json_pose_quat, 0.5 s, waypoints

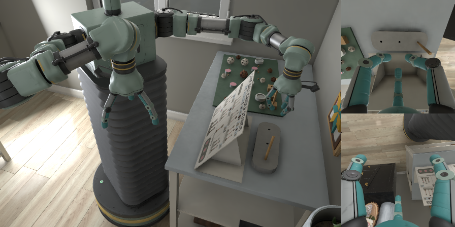R 423 -156 371, 0 0 -100, 0 100 0, 142, tips 0 -82 147, 71 41 147, -71 41 147. L 572 405 223, 1 0 -100, 91 -42 1, 36, tips 0 26 146, 23 -13 147, -22 -12 146. Base. Camera 965 -391 857, -63 44 -65, 58 82 0
{"right": {"position": [0.423, -0.156, 0.371], "rotation": [0.001, 0.000, -1.000, 0.000], "gripper": 0.142, "thumb": [0.000, -0.082, 0.147], "index": [0.071, 0.041, 0.147], "middle": [-0.071, 0.041, 0.147]}, "left": {"position": [0.572, 0.405, 0.223], "rotation": [0.003, 0.844, 0.537, 0.002], "gripper": 0.036, "thumb": [0.000, 0.026, 0.146], "index": [0.023, -0.013, 0.147], "middle": [-0.022, -0.012, 0.146]}, "base": [0.000, 0.000, 0.000]}

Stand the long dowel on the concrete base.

{"left": {"position": [0.451, 0.584, 0.248], "rotation": [-0.001, 0.831, 0.557, -0.001], "gripper": 0.035, "thumb": [0.000, 0.025, 0.146], "index": [0.022, -0.012, 0.146], "middle": [-0.022, -0.013, 0.146]}}
